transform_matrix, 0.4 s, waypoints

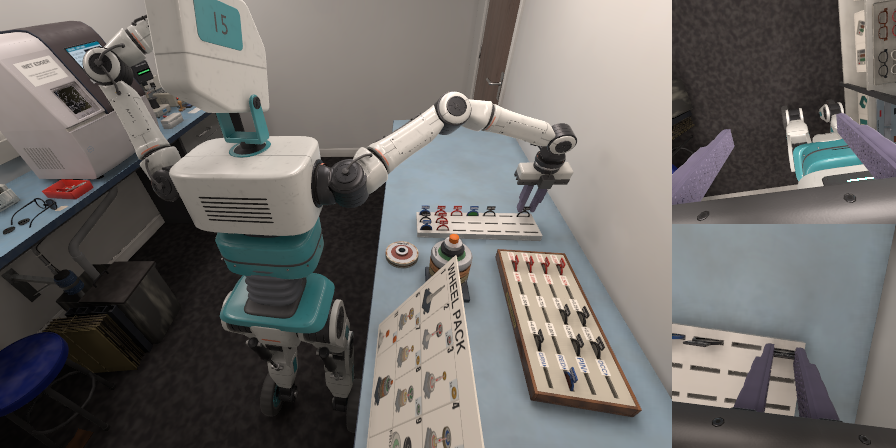R 330 -751 61, 19 1 -98, 4 -100 0, 25. L 335 163 433, 0 0 -100, 0 -100 0, 128. Base. Camera -566 -377 700, 75 22 -62, 20 -97 -11
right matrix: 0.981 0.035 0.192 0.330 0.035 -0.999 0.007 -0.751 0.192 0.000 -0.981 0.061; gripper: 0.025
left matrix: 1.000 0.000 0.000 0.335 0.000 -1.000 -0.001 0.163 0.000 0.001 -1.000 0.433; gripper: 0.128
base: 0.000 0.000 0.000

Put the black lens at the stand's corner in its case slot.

right matrix: 0.981 0.026 0.195 0.329 0.026 -1.000 0.002 -0.751 0.195 0.003 -0.981 0.095; gripper: 0.000
